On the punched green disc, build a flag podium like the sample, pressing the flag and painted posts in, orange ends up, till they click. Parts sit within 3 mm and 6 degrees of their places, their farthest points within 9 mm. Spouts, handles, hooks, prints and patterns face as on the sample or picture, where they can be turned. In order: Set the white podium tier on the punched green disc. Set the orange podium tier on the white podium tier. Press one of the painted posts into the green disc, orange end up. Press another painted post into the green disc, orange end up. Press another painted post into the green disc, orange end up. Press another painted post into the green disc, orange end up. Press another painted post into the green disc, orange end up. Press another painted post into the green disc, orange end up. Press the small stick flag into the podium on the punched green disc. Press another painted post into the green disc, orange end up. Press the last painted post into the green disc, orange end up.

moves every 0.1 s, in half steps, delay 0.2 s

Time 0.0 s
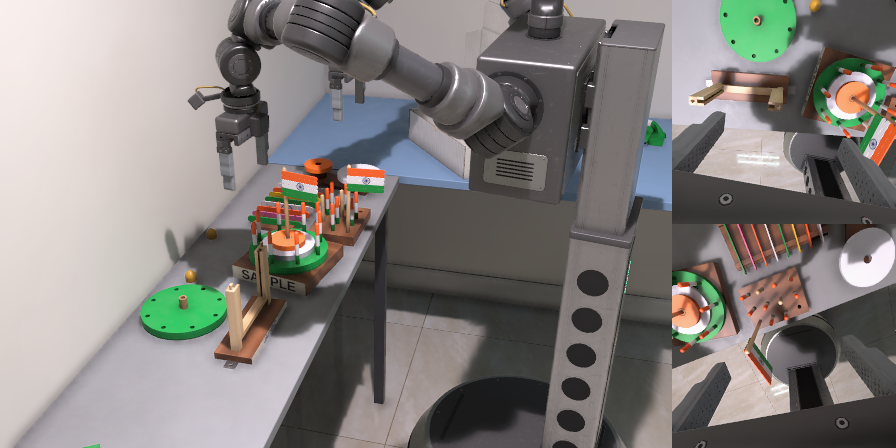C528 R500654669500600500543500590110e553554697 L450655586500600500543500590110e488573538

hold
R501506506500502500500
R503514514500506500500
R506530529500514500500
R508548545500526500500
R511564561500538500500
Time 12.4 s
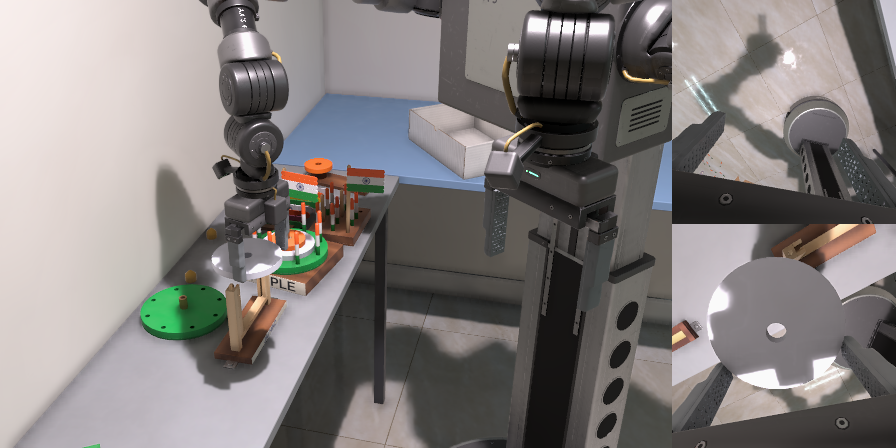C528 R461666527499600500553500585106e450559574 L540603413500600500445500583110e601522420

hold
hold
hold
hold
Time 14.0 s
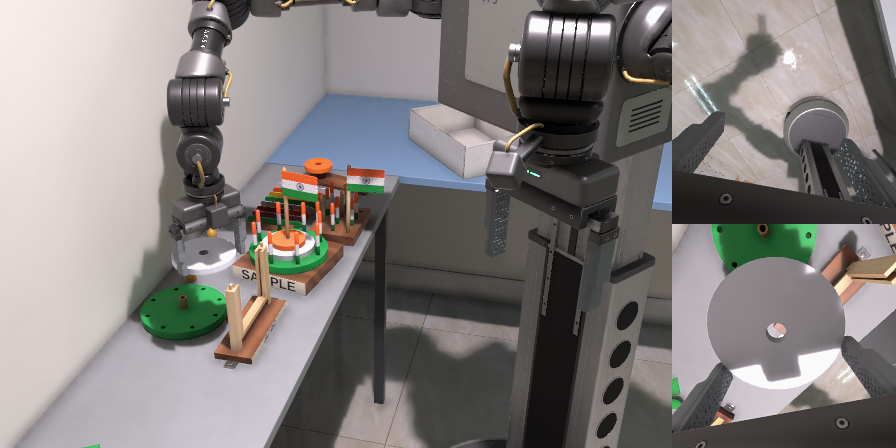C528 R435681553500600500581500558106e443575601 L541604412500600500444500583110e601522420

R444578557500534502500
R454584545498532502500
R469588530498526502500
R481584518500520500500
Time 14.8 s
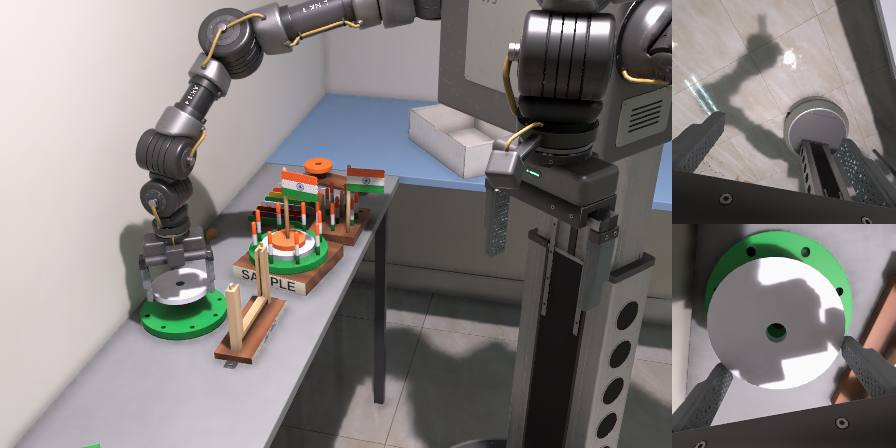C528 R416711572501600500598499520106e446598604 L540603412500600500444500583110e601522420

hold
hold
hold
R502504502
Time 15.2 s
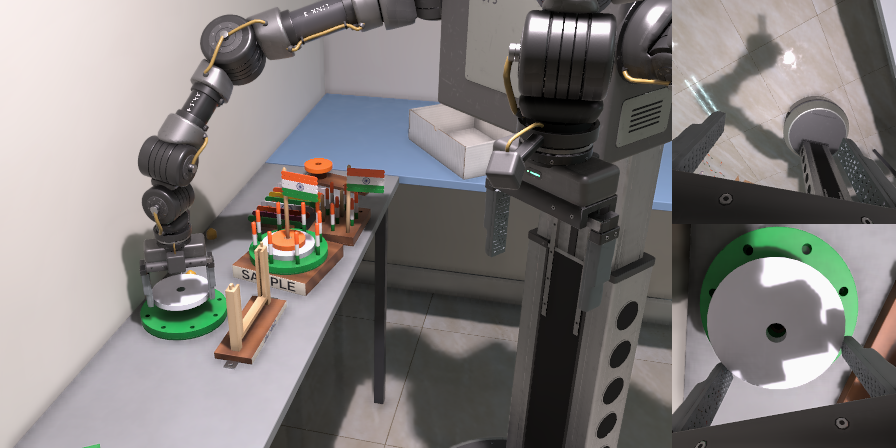C528 R416714572500600500598500519106e447600603 L541603412500600500444500583110e601522420

R502508502
R502510502
R502510500
R500510500
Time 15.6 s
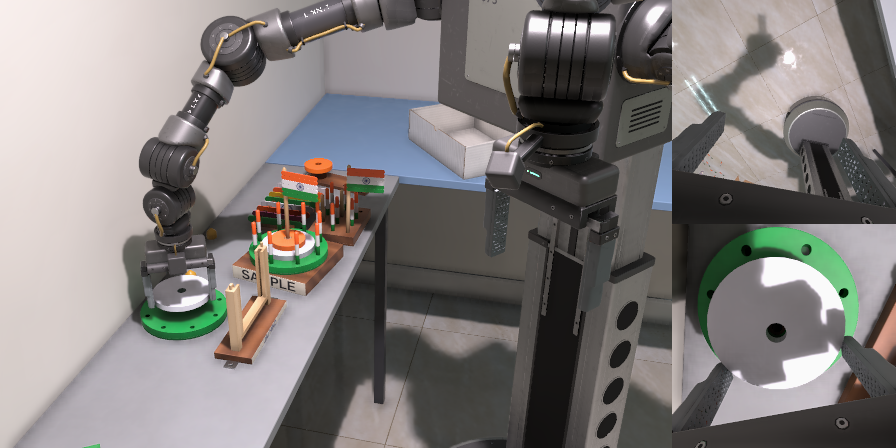C528 R416715572500600500598500519106e447601603 L540603412500600500444500583110e601522420

R500510500
R500510500
R500512500
R500512500
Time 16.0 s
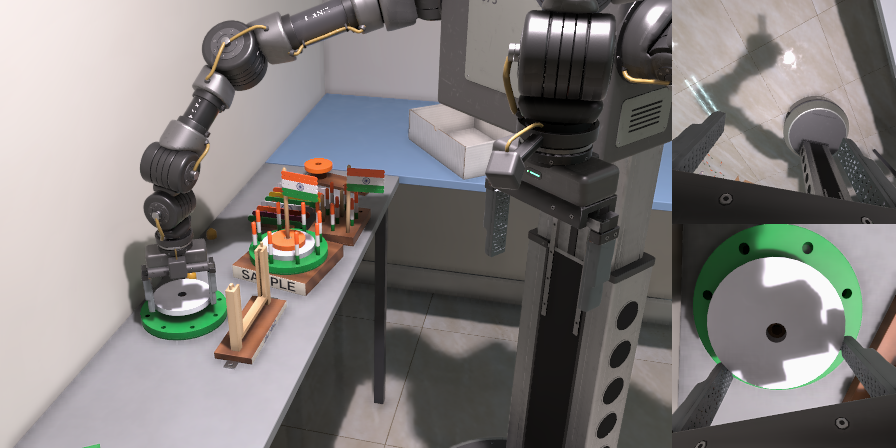C528 R416717572500600500598500519106e447602603 L540603412500600500444500583110e601522420

R500512500
R500510500
R500510500
R500510500
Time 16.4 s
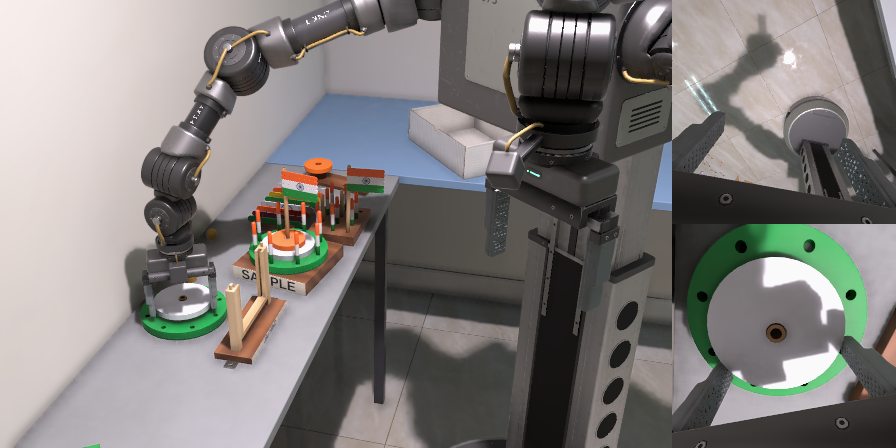C528 R416719572500600500598500519106e448604601 L540603412500600500444500583110e601522420

R502510500
hold
R500502500
hold
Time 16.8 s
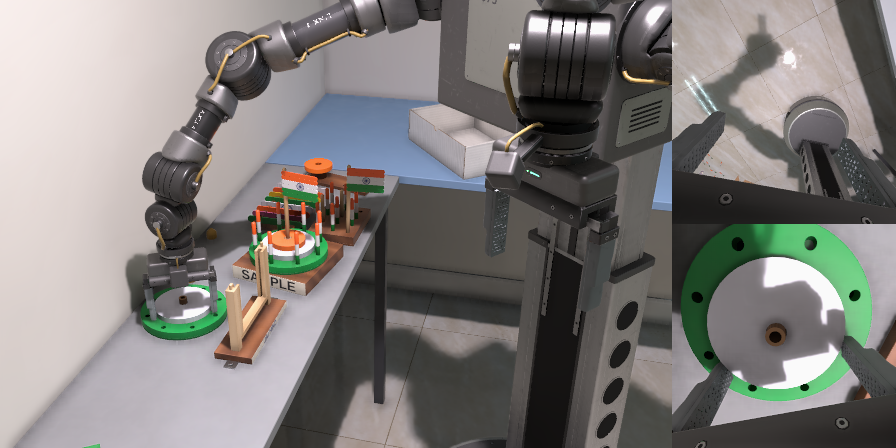C528 R416721572500600500598500519106e449606600 L540603412500600500444500583110e601522420

hold
R500500502500502500504
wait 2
R500500500
hold
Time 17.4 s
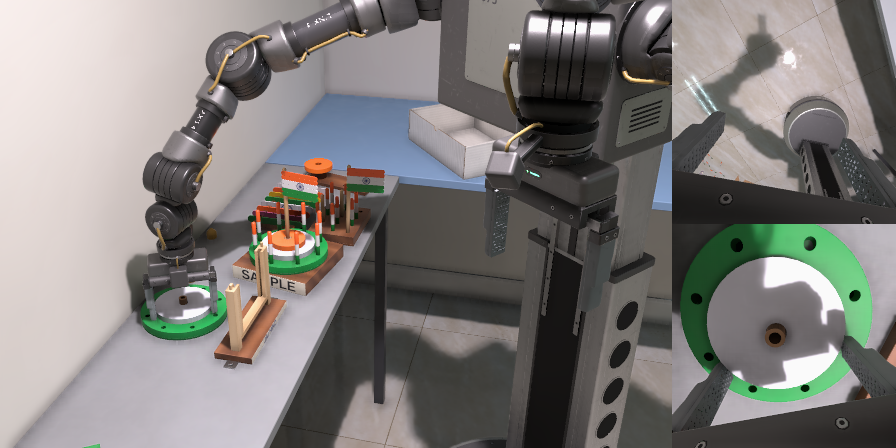C528 R416722572500600500598500518110e449606600 L540603412500600500444500583110e601522420

hold
R500498500
R500486500
R500470500
R501442504
R502418510
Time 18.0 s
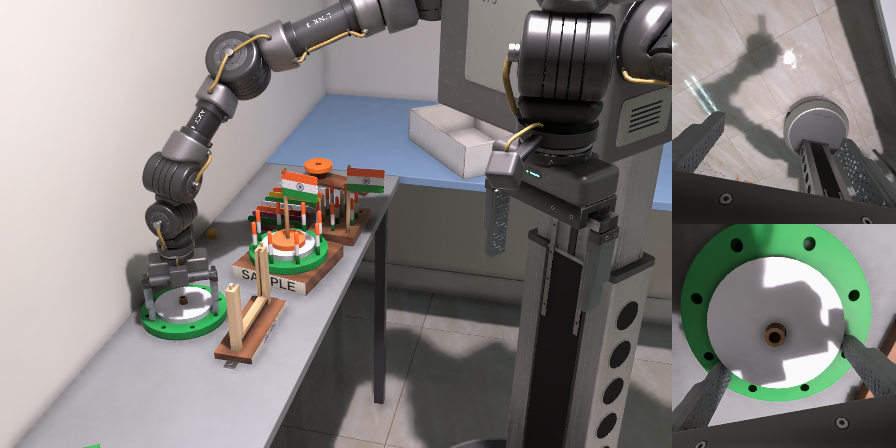C528 R416721572500600500598500518110e449606601 L540603412500600500444500583110e601522420

R504400522500502500500
R511398535
R515406558500504498500
R521422578
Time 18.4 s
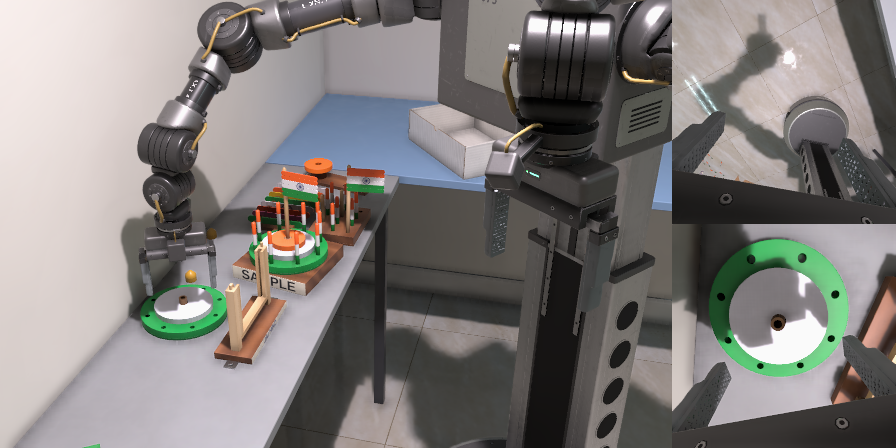C528 R417705574499600500598501518110e445593610 L540603412500600500444500583110e601522420

R524448597500504498500e515454603
R528474607e526478607
R529492613500504498500e534496607
R529502611
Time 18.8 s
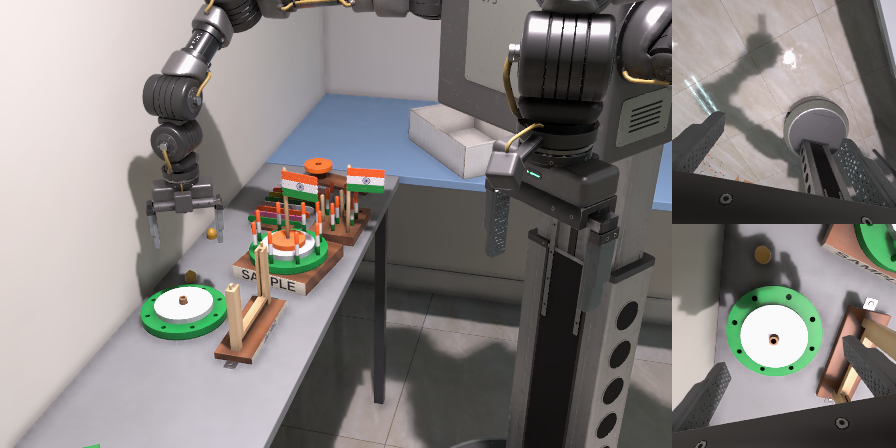C528 R420689589500600500599500516110e446580629 L540603412500600500444500583110e601522420

R527506611502504500500
R531508612502504500500
R531508612500504500500e558506593
R531506610500504500500
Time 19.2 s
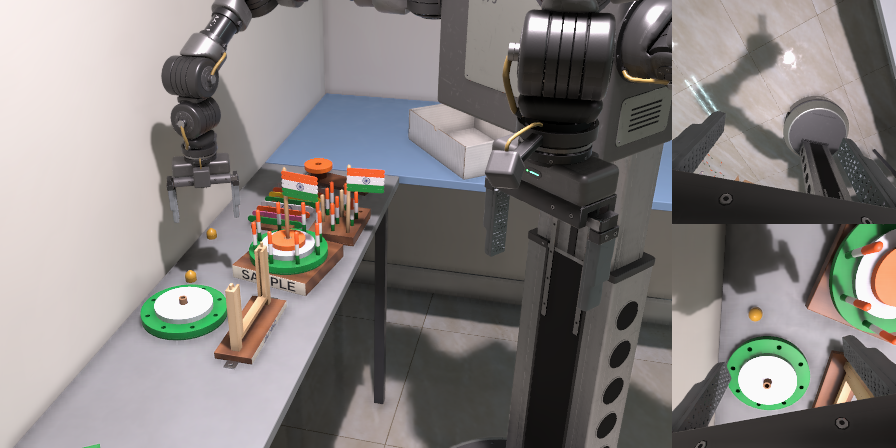C528 R426688612500600500599500513110e453580651 L540603412500600500444500583110e601522420

R535506611500504500500
R534506607500504500500
R539508609500504500500
R541508608500504500500
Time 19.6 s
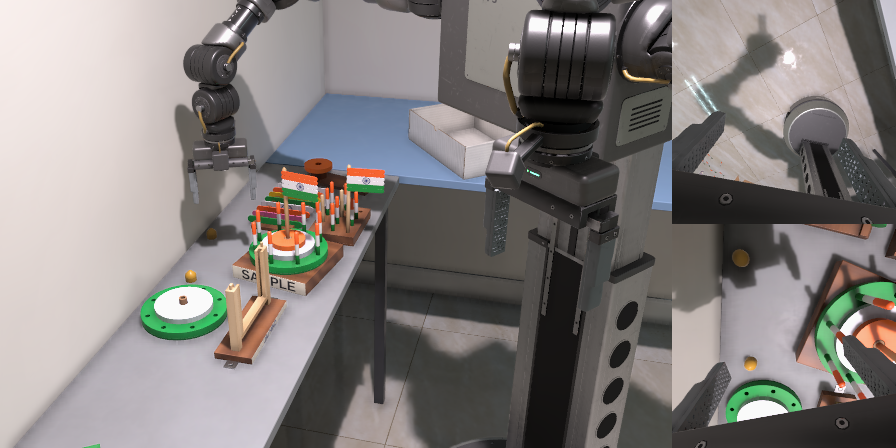C528 R433690635500600500599500511110e465580668 L540603412500600500444500583110e601522420

R542506606500504500500
R543506608500504500500
R545508608500506500500
R549508607
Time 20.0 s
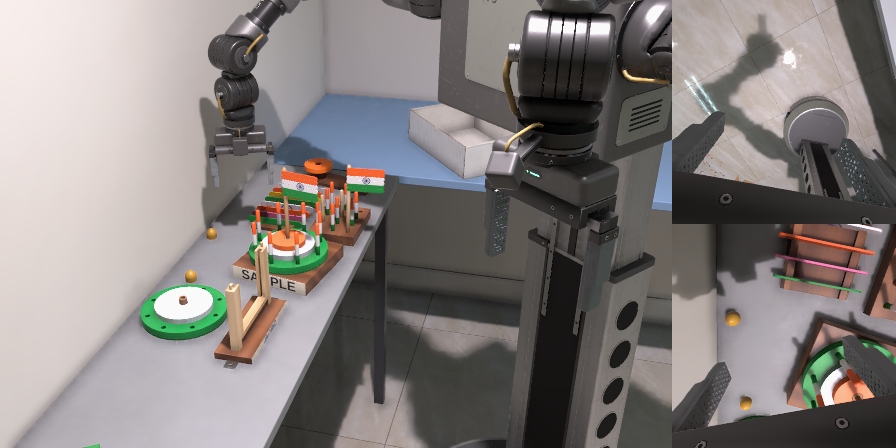C528 R441691658500600500600500508110e478578681 L540603412500600500444500583110e601522420

R548506603500504500500
R550506605500504500500
R553506600500504500500e530476517 Le498500500
R555506599500504500500e520474508
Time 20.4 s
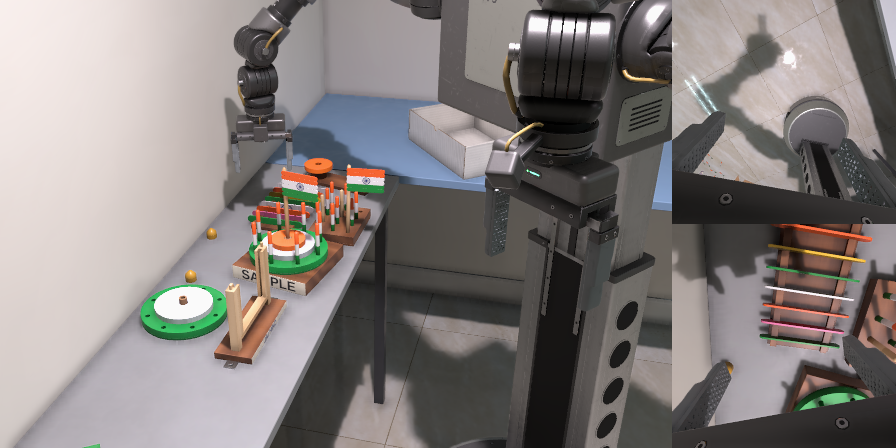C528 R451693680500600500600500504110e490576689 L540603412500600500444500583110e601522420

R556506601502504500500e509478502
R554506604e500482498
R556508601500504500500e486496492
R555512599500504500500e477512488
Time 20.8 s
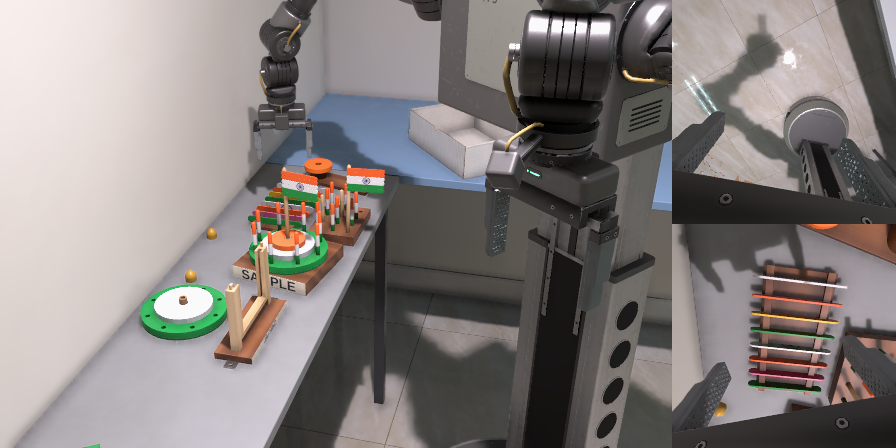C528 R462694701500600500600500502110e494571692 L540603412500600500444500583110e601522420

R550518592500504502500e470534483
R545524585
R535530569
R523536549500500500500e490598479
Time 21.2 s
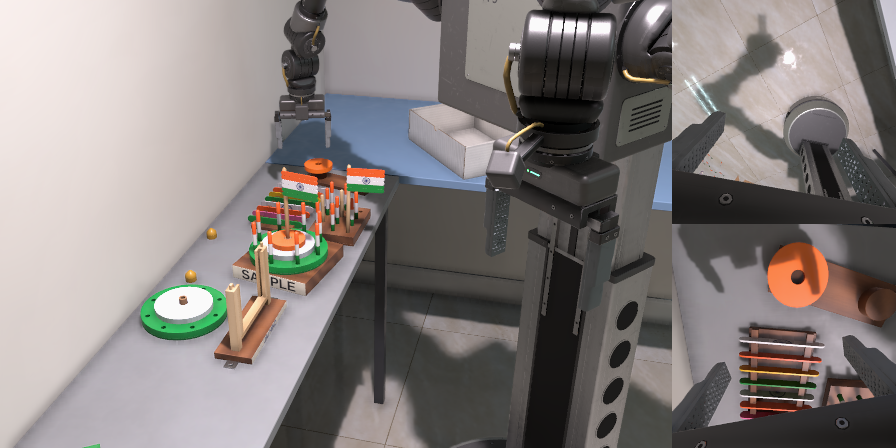C528 R473697722500600500600500499110e490573689 L540603412500600500444500583110e601521420

R520544533e516604489
R519544527e534594498
R517540513498502500500e541568502
R505526507
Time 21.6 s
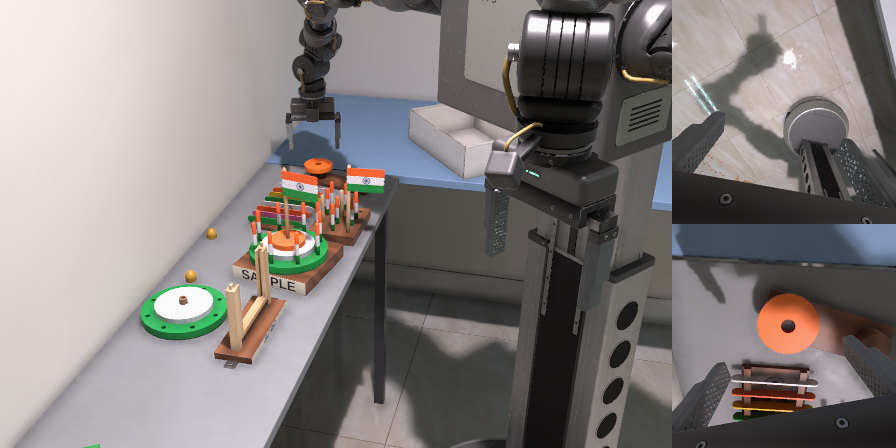C528 R478704734501600500600499499110e487593685 L540603412500600500444500583110e601522420

hold
hold
hold
R500500500
